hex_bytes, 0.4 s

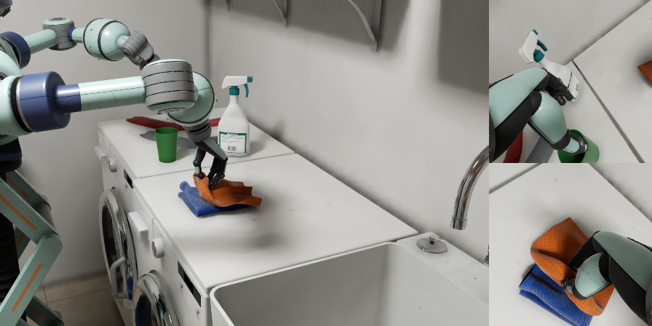R -102 594 1338, -27 95 -14, 83 30 47, 3, tips 17 40 123, 20 59 126, 4 57 125, -13 52 122. L -208 465 1589, 1 100 1, -92 1 -39, 70, tips 15 -4 124, 21 -89 126, 4 -89 125, -12 -90 121. Camera 656, 1 37 93, 100 -2 0

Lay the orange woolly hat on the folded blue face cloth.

8037F981E8008008007E07D157B8988109FD8598029578387FE950807800800800800800800466800800800800800800800800800800800800
